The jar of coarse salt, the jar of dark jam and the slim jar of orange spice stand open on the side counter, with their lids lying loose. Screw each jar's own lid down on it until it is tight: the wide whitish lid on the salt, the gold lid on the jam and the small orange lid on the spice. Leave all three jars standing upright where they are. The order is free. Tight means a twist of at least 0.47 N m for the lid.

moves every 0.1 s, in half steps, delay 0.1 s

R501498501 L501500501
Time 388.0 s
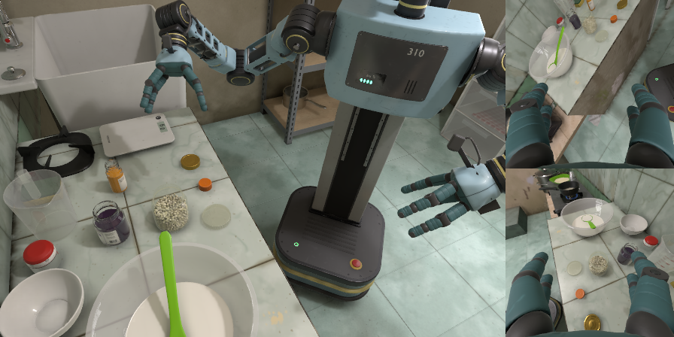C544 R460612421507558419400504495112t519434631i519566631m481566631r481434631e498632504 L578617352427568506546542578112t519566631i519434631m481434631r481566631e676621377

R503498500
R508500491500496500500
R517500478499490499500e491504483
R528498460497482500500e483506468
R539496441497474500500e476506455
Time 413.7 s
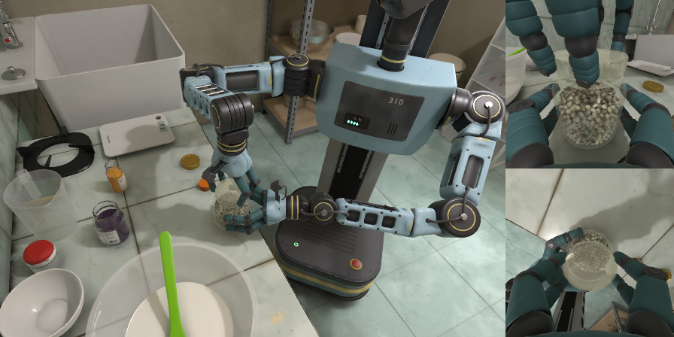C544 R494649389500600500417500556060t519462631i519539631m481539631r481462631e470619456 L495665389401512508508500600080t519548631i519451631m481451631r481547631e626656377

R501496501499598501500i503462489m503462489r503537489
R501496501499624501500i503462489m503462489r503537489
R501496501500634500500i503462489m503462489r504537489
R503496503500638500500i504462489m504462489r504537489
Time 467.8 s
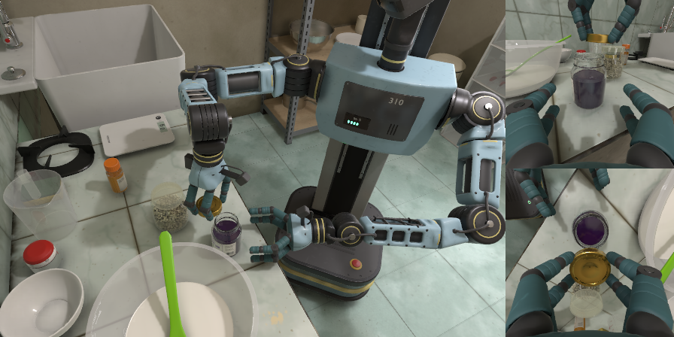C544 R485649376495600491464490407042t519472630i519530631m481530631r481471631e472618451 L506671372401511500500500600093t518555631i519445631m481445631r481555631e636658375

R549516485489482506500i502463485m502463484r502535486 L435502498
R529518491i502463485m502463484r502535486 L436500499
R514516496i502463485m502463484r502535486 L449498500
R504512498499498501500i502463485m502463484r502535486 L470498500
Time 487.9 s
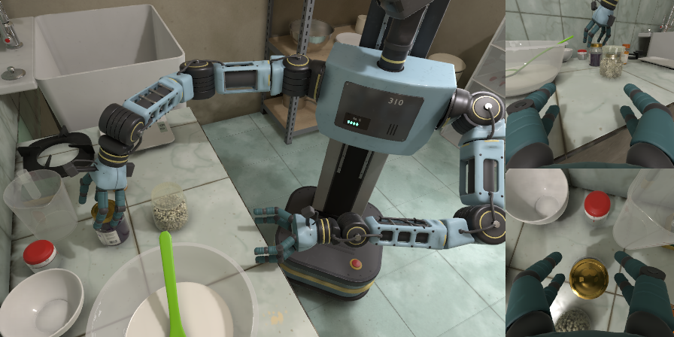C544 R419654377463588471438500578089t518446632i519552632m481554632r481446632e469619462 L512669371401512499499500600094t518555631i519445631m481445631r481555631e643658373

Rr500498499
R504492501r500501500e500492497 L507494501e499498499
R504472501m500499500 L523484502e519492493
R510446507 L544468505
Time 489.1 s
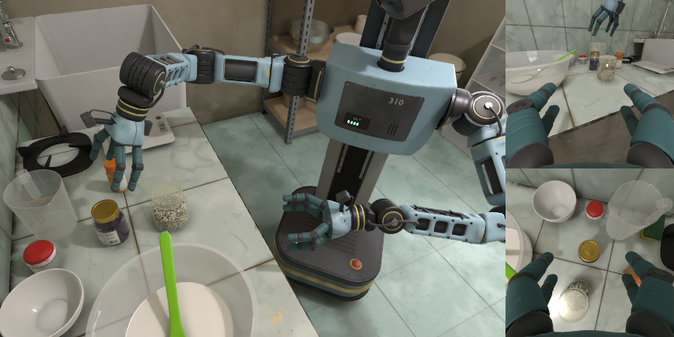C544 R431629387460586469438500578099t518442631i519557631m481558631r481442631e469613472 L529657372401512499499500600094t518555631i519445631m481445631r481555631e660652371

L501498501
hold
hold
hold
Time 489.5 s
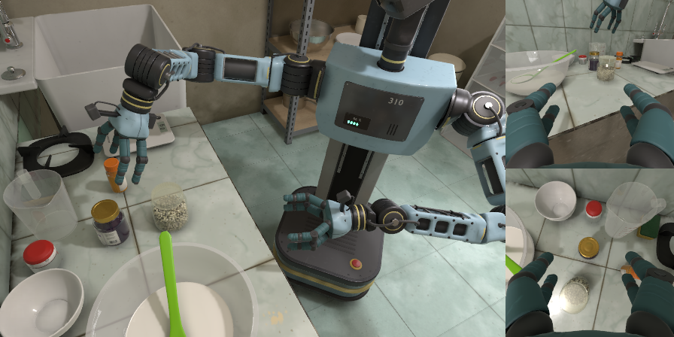C544 R432628388460587469438499578099t518442631i519557631m481558631r481442631e469613472 L529657372401512499499500600094t518555631i519445631m481445631r481555631e660652371

hold
hold
hold
hold
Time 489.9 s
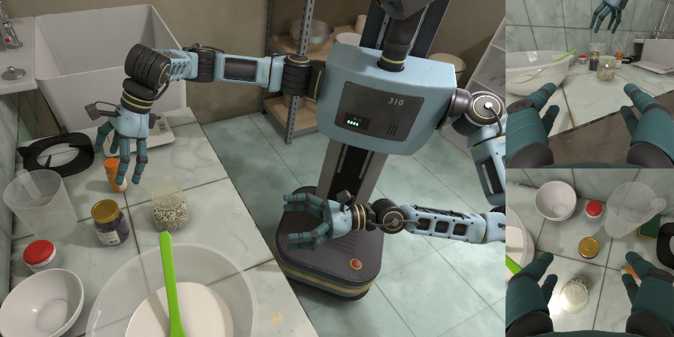C544 R432628388461587469438499578099t518442631i519557631m481558631r481442631e469613472 L529657372401512499499500600094t518555631i519445631m481445631r481555631e660652371

hold
hold
hold
hold
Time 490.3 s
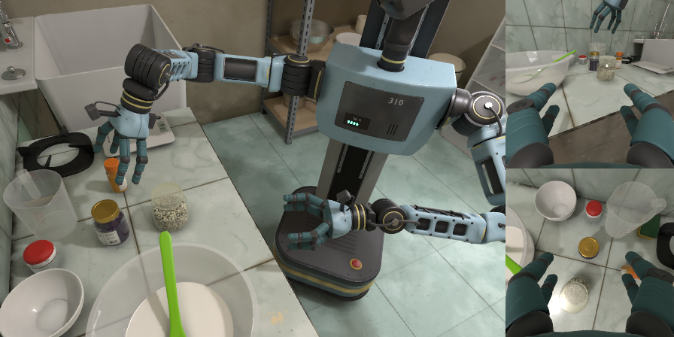C544 R432628388461587469438499578099t518442631i519557631m481558631r481442631e469613472 L529657372401512499499500600094t518555631i519445631m481445631r481555631e660652371

done
